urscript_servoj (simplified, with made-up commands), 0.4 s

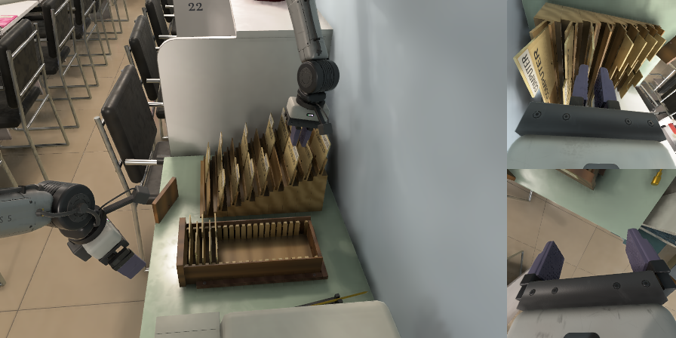R joints 56 17 -126 100 30 -38 30, 275 11 197, 2 39 -92, 100 -5 0, 94. L joints 32 75 -85 89 85 -43 -27, 281 519 226, -12 -13 -98, -61 -77 18, 14. Torso joints 682. Base. Camera 800 -163 780, -56 56 -61, 70 71 1
right: servoj([0.9850, 0.2925, -2.1914, 1.7487, 0.5280, -0.6712, 0.5161])
right: rq_move(0)
left: servoj([0.5539, 1.3147, -1.4836, 1.5569, 1.4860, -0.7566, -0.4706])
left: rq_move(218)
set_torso([0.682])
set_base([0.000, 0.000, 0.0000])

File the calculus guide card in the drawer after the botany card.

left: servoj([0.5482, 1.3083, -1.4831, 1.5360, 1.4959, -0.7481, -0.4912])
set_base([0.000, 0.000, 0.0001])
